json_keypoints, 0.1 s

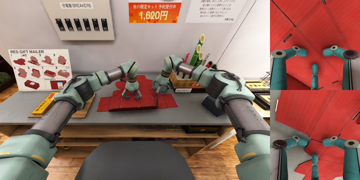R 629 -172 8, -1 17 -98, -7 98 17, 45, tips 0 -31 133, 27 15 133, -27 15 133. L 584 18 2, 0 0 -100, 100 -9 0, 45, tips 0 31 132, 26 -15 132, -26 -15 132. Base. Head 0 42. Camera 107 -1 498, 74 0 -67, 0 -100 0
{"right": {"points": [630.3, -192.5, 126.6, 631.0, -203.7, 2.8, 626.7, -139.5, 14.2], "thumb": [0.0, -30.7, 132.7], "index": [26.7, 15.4, 132.5], "middle": [-26.6, 15.0, 132.8]}, "left": {"points": [583.3, 17.9, 122.1, 616.3, 14.9, 2.2, 551.3, 20.9, 2.0], "thumb": [0.0, 31.1, 132.4], "index": [26.4, -15.2, 132.2], "middle": [-26.1, -15.4, 132.1]}, "base": [0.0, 0.0, 0.000], "head": [-0.002, 0.731]}

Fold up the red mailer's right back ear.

{"right": {"points": [631.0, -177.6, 121.9, 632.7, -201.9, -0.1, 627.8, -136.4, 4.5], "thumb": [0.0, -30.8, 132.8], "index": [26.8, 15.2, 132.9], "middle": [-26.9, 15.1, 133.2]}, "left": {"points": [582.5, 18.1, 108.2, 617.4, 14.6, -11.7, 548.3, 21.3, -11.9], "thumb": [0.0, 31.6, 132.9], "index": [26.1, -13.0, 135.9], "middle": [-29.9, -20.5, 135.3]}, "base": [0.1, 0.1, 0.000]}
